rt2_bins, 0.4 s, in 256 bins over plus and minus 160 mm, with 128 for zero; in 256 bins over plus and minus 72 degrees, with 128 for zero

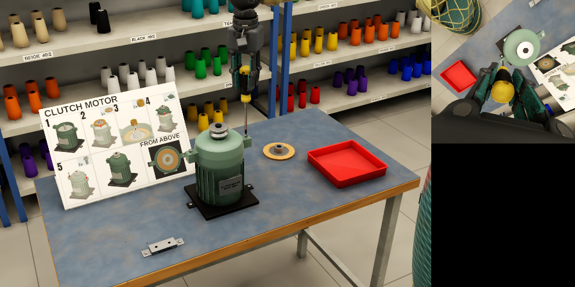R 729 -84 363, 0 0 -100, 96 27 0, 31. Base. Camera -16 837 882, 59 -63 -52, -74 -67 -3

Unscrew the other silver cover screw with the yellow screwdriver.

0 128 128 124 128 128 110 255 128 128 128
